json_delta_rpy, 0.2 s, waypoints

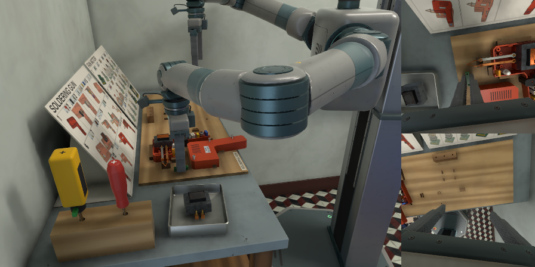R 556 -205 220, 0 0 -100, 0 -100 0, 128. L 534 331 33, 0 0 -100, 29 -96 0, 9. Base. Camera 367 1041 475, 13 -89 -43, -99 -13 -3

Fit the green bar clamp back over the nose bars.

{"right": {"position": {"x": 0.0, "y": -0.1, "z": 0.0}}, "left": {"position": {"x": 10.5, "y": -12.8, "z": 39.9}, "rotation": {"roll": 0.0, "pitch": 0.1, "yaw": 0.0}, "grip": 0.00}, "base": {"forward": 0.1, "left": 0.0, "turn_left": 0.0}}
